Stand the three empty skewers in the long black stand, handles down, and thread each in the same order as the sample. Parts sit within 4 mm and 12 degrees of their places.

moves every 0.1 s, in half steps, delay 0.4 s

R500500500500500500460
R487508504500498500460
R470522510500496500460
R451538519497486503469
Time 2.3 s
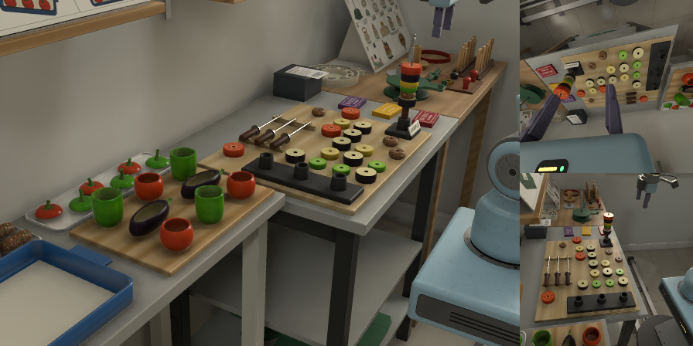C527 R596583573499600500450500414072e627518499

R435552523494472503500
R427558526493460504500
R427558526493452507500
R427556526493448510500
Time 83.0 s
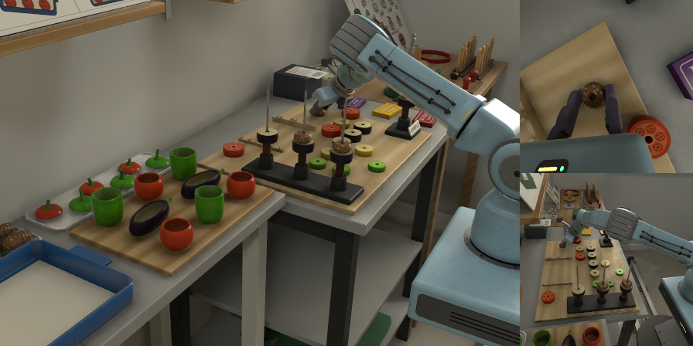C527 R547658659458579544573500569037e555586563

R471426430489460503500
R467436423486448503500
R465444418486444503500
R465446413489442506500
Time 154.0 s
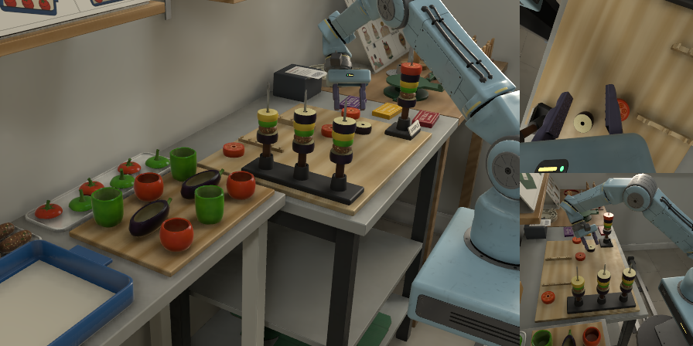C527 R555640612507580440401500489052e578569571

R514522522
R504512510
R503504503
hold
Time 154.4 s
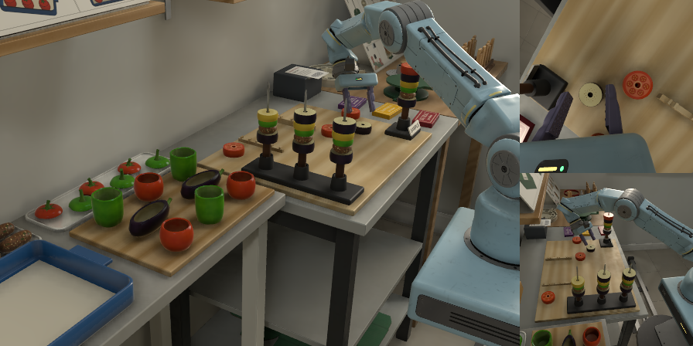C527 R564647625514578439403499477052e583583582

hold
hold
R500520494501498499500
R503540489
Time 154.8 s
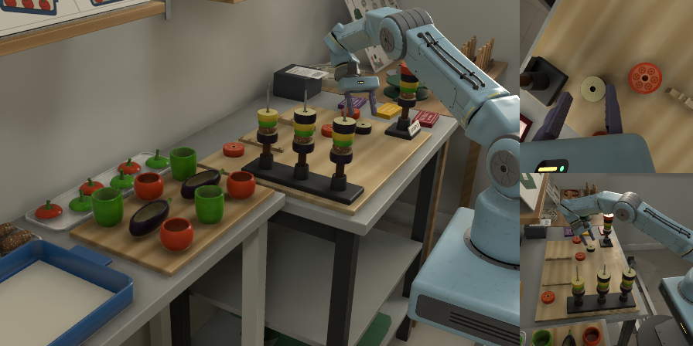C527 R565649626514579440403499477052e583585583

R503544489
R503532491
R501520496
R500508497
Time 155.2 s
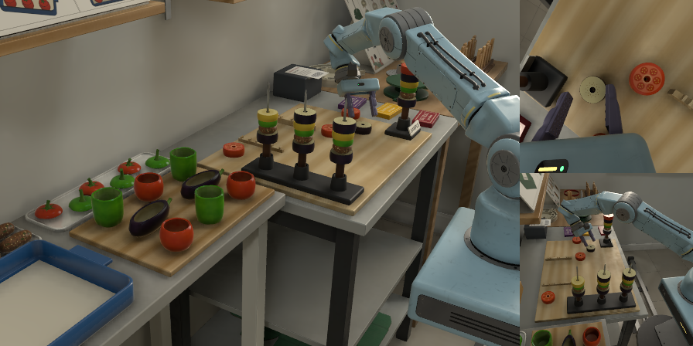C527 R565653625515579440403500477052e582585582

R500502500
hold
R500500500500500500489
R500500500
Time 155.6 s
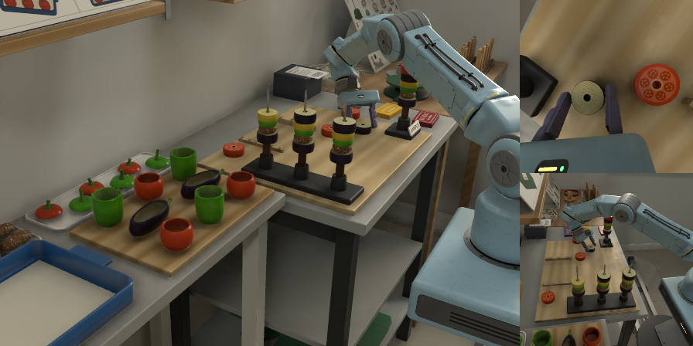C527 R566658624515579440403500477052e582586583

hold
hold
hold
R500500500500500500495
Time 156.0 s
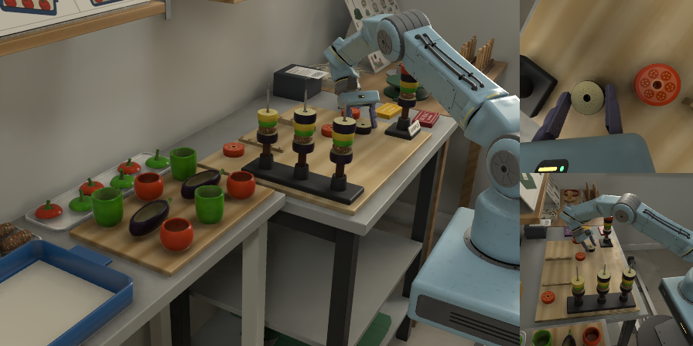C527 R566658624515579440403500477046e582586583

hold
hold
R497474494
R494446489501502501500
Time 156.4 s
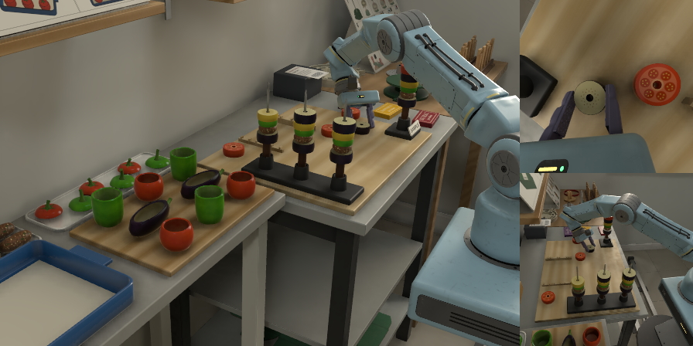C527 R566658624515579440403500477044e582586583

R487426470503508503500e494430463
R481420451506516503500
R475422431509526503500
R469430420510534504500
R462440413510538507500
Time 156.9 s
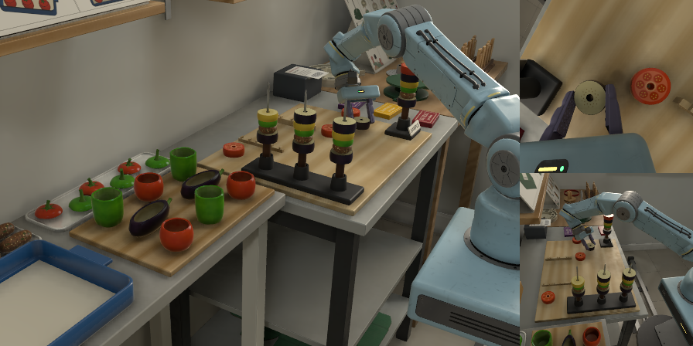C527 R565650622513579441402500478044e581577578

R459444410509538506500
R454446413506538506500
R441448420501538504500
R430448432499540504500
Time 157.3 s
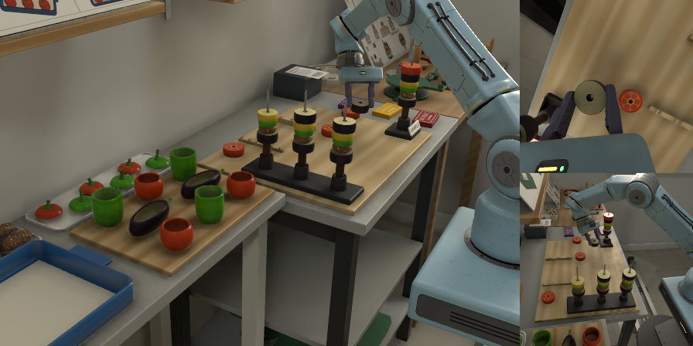C527 R558635606498583445400497499044e581554561

R420446442496540504500
R410448454492538503500
R402452466489538500500
R398454473487538499500
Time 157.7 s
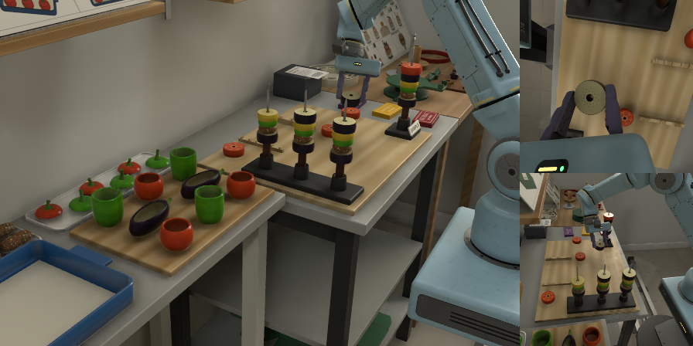C527 R547623588479585451404493528044e582540543

R402454474487536499500e467506468
R416458474492526500500
R432464472494516500500
R454472478
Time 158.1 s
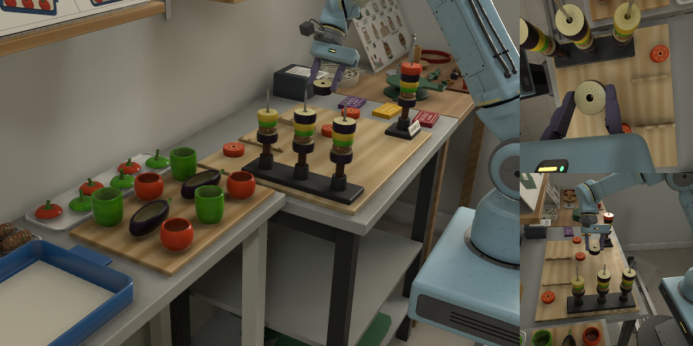C527 R527612578465581454417495555044e578538534

R473484485499502501500
R489492492
R497496497
hold
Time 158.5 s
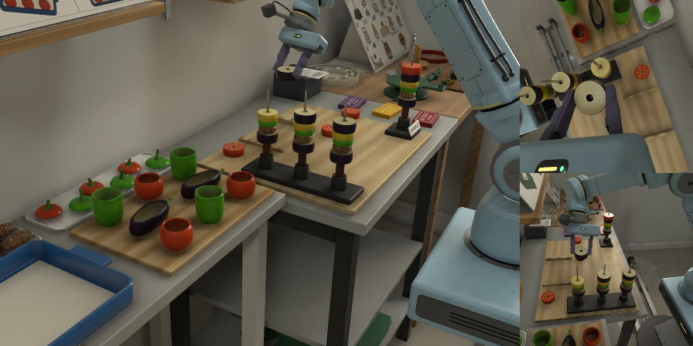C527 R510603572458579456427500569044e573538529

hold
hold
R487500485
R476502471
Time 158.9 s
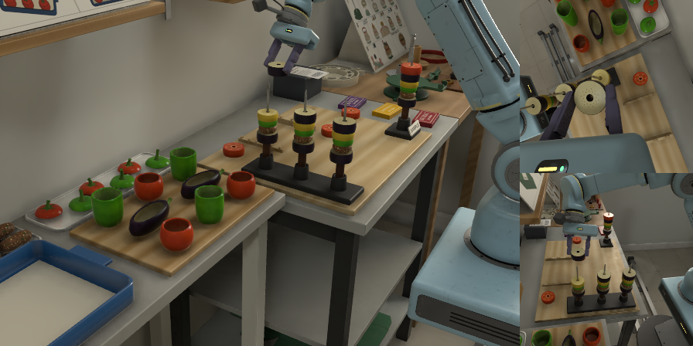C527 R508601571457579455428500569044e573538528

R476504471
R484508482
R491516492
R496526496
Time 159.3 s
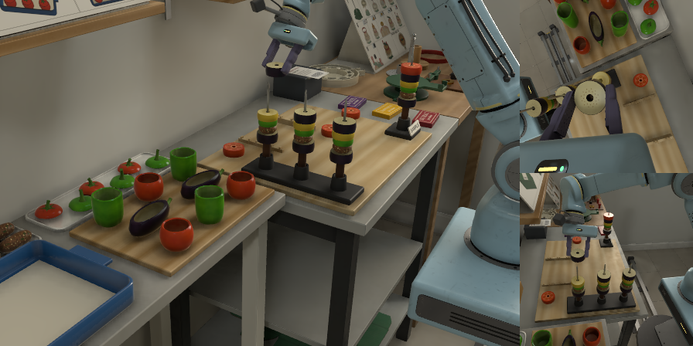C527 R505601568457578455427500569044e572538526

R500540500
R500552500
R500558500
R500554500
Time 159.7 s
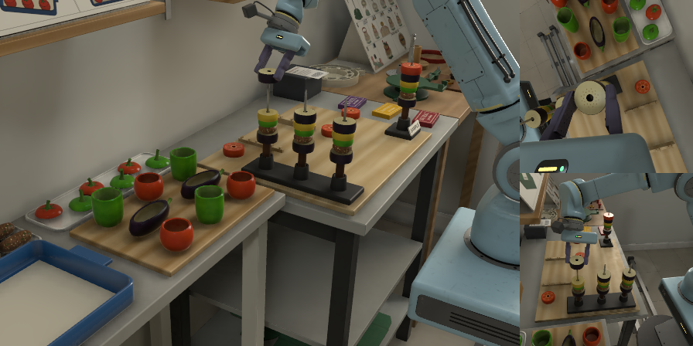C527 R503605565457579455427500569044e570539525

R501542501
R500528500
R500516500
R500506500500500500510
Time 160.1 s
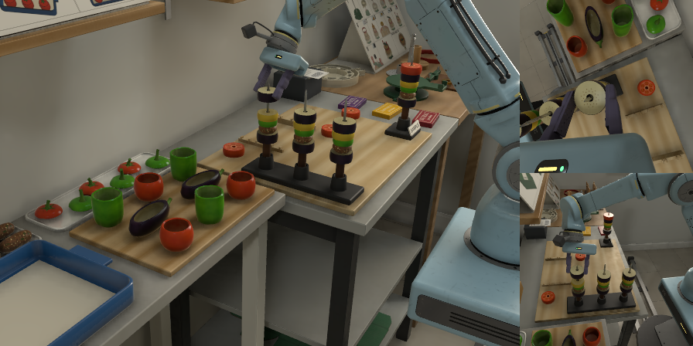C527 R503617565457578455427500569044e567542527

R499502501500500500508
hold
R500500500
hold
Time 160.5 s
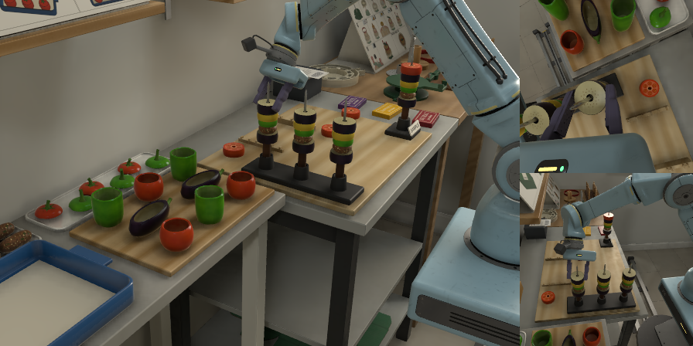C527 R503621565457578455428500569044e565543528

hold
hold
R513498518
R526496542
R530502566
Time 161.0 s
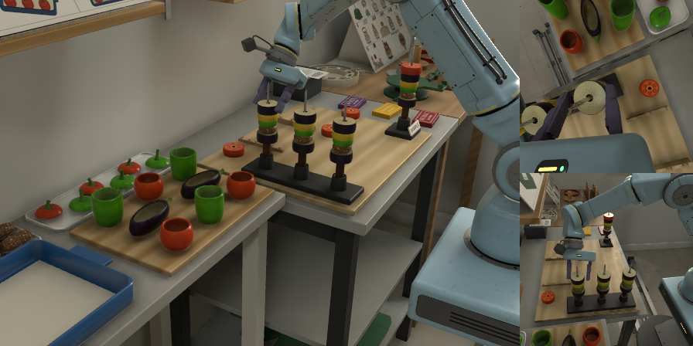C527 R503621565457578455428500569052e565543528

R524516579500502500506
R499536578501514499500
R474550567501526499500
R452558549501532499500
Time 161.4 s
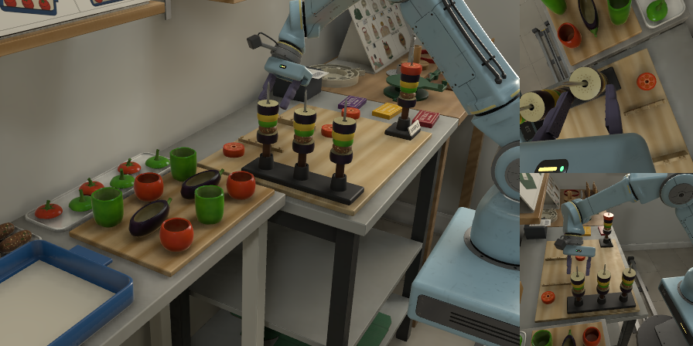C527 R507621573457579455428499569052e567545533

R444560537501534499500
R442558528501536499500e450546493
R445558522500536500500e453546491
R452552518501528501500
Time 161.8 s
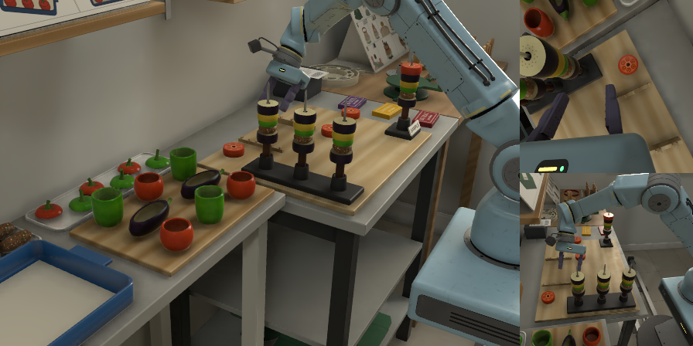C527 R504629587453579461437500578058e563552540

R461546515501520501500
R469536509500512503500
R480526503
R493512501
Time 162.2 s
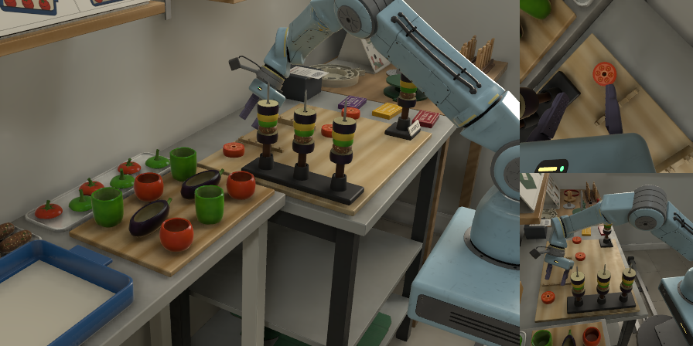C527 R492641593445579474458501591058e553562541

R497504500
hold
hold
hold
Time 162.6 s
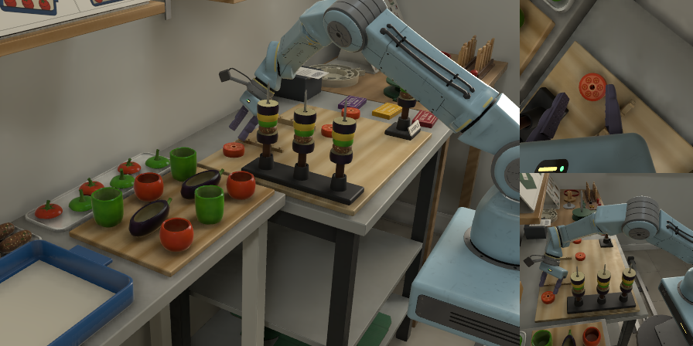C527 R487648594443579478464500593058e549569542

R494520497
R489542494
R487546493
R491534494
R496518496
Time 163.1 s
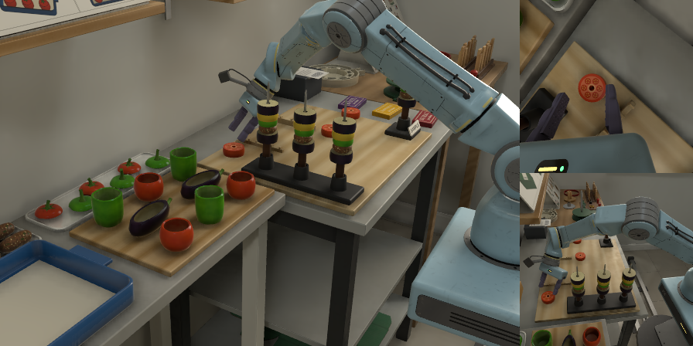C527 R487649594442579478464500593058e548569542

R499508499
R500502500
R500502500500500500488
R500500500
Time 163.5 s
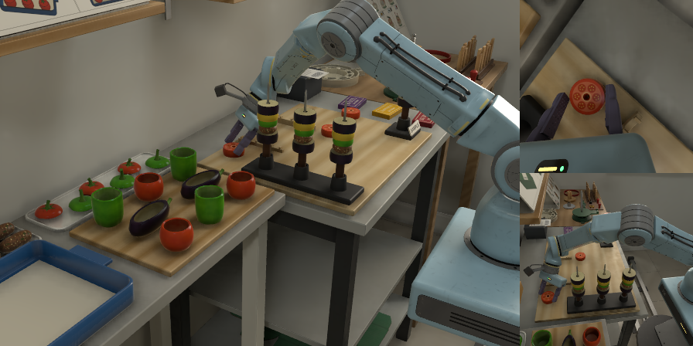C527 R484658593443579478464500593058e546574543

hold
R500500500500500500492
hold
R500500500
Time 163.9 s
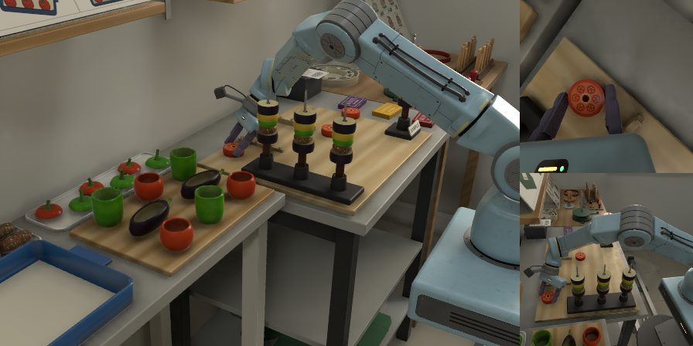C527 R484658593443579478464500593050e546575543

hold
hold
hold
hold
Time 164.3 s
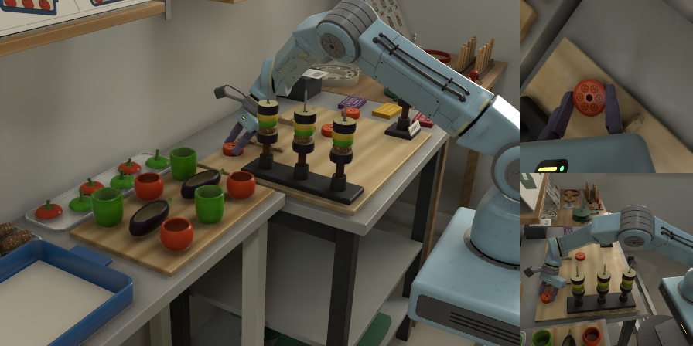C527 R484658593443579478464500593045e546575543

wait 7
R504474501
R510446501
R531424497500496500500
R549418492500488500500
R571420491500482500500
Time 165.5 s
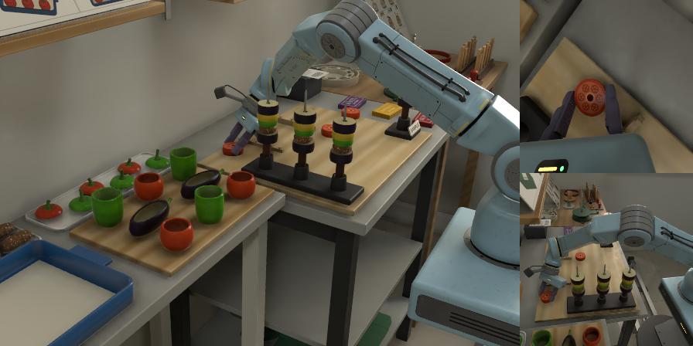C527 R484658593443579478464500593044e546573542

R586428486500476500500e552436495
R593438482499474499500
R596446476499472499500
R597448469499472499500
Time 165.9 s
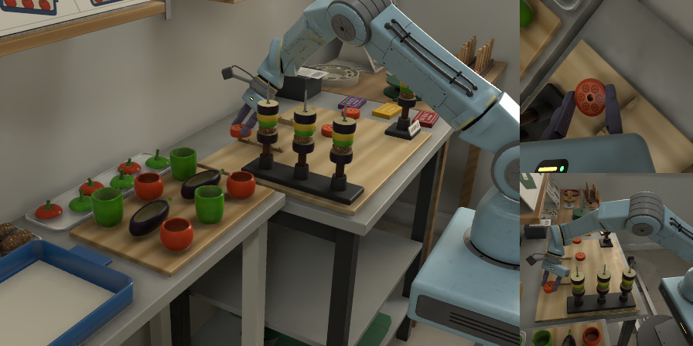C527 R492641592444579475459500591044e555560540

R594448458499472499500
R587448445500472500500
R583448435500472500500
R573452426499474499500
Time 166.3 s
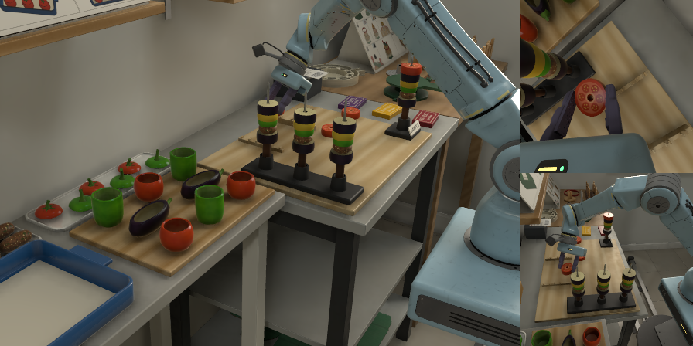C527 R513628588449579465443499582044e567547539

R564454417499474499500
R557454410499474499500
R548456410499476499500
R534458419499482499500
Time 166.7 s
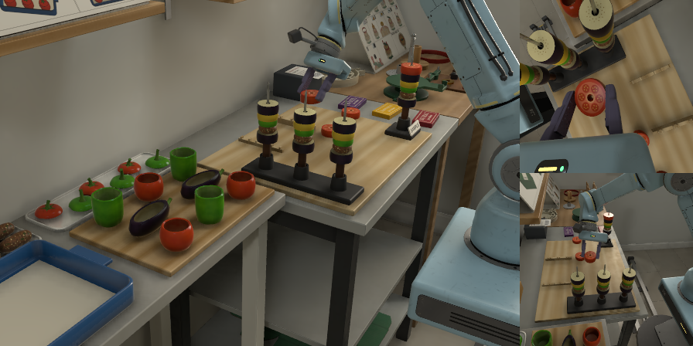C527 R531617576457579456428499569044e581535531

R520462430499488499500
R507472450
R498480467
R497492486
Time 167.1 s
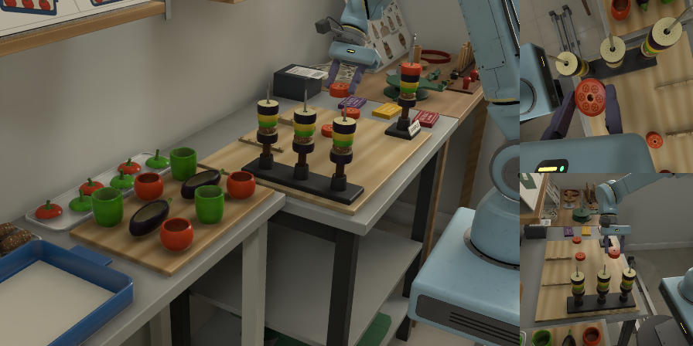C527 R543607558465579449417499556044e595525519

hold
hold
hold
hold
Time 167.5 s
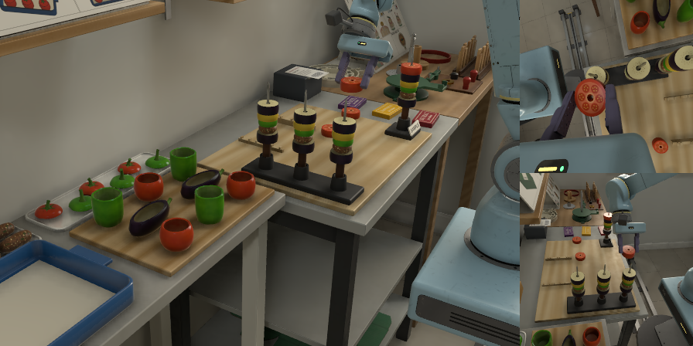C527 R544601548468579448415500553044e600523514

R491500480
R484500465
R485502463
R490508476
R494518489
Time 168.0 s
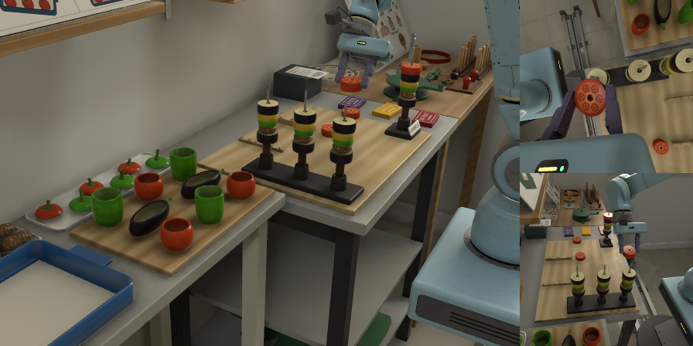C527 R544602548468579448415500553044e600523514

R499530496
R500544500
R500552500
R500548500
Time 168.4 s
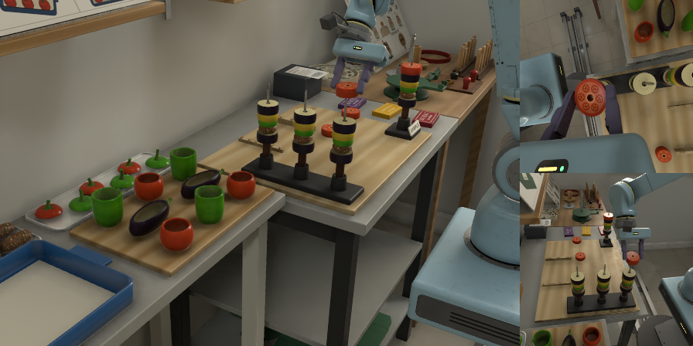C527 R541604541468579448415500553044e601522512

R500534500
R500520500
R499508501500500500512
hold
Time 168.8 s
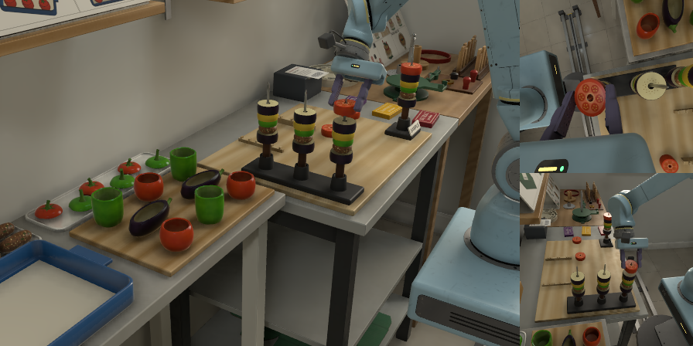C527 R541614541468579448415500553044e595524515

hold
hold
hold
hold
